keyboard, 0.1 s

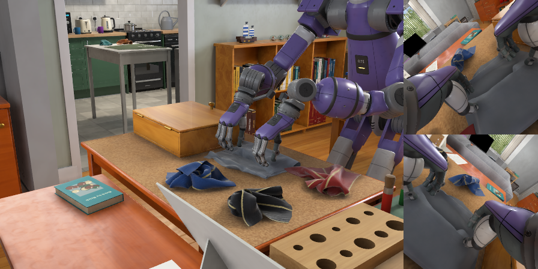R 105 424 1239, 4 100 2, -74 4 -68, 27, tips 15 26 124, 21 67 125, 4 68 125, -13 68 122. L 191 425 1112, 3 100 3, 89 -4 45, 27, tips 15 -26 124, 21 -68 125, 4 -68 125, -12 -69 122. Base. Camera 1239, 0 30 95, 100 1 0

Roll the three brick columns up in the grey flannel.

R> a4 r4 s3 j1 x4 L> a3 r5 s3 x5
